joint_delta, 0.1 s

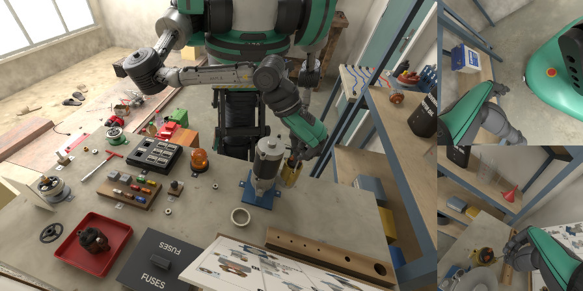R joints 73 25 -69 94 73 -65 3, 486 62 1086, -1 3 -100, 48 88 2, 0, tips 15 41 125, 25 54 126, 6 51 125, -10 41 59, -22 41 54. L joints -20 22 -22 51 23 -16 7, 52 312 489, -48 2 -88, -88 1 48, 96, tips 15 12 123, 21 -106 124, 4 -106 125, -13 -107 122, -28 -104 102. Torso joints 363. Base. Camera 820 -164 1447, -72 5 -70, 6 100 1

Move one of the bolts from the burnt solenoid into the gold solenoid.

R497501499500498503499501t500505499i498496499m500499499r500500500l500500500 B500500500
